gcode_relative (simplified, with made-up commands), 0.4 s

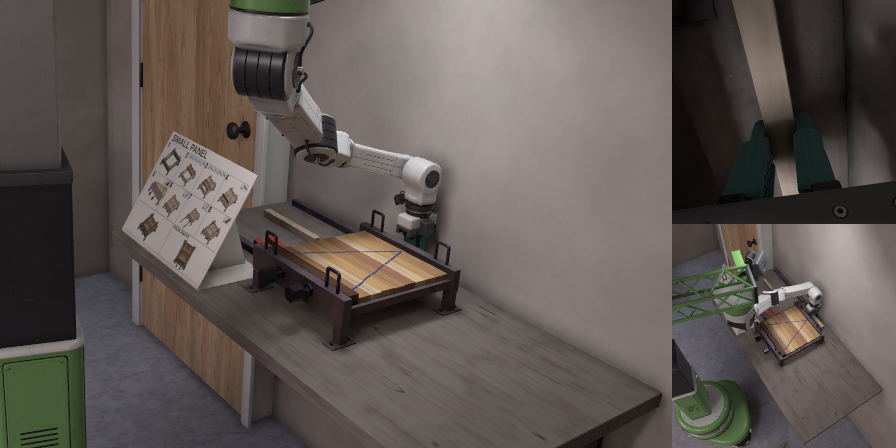R 850 264 42, 0 0 -100, 96 27 0, 21. Base. Camera -175 -1394 842, 41 84 -35, 91 -40 8

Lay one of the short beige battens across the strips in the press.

G91 G1 X0.2 Y-0.3 Z46.7 A0.0 B0.0 C0.0 S0.0
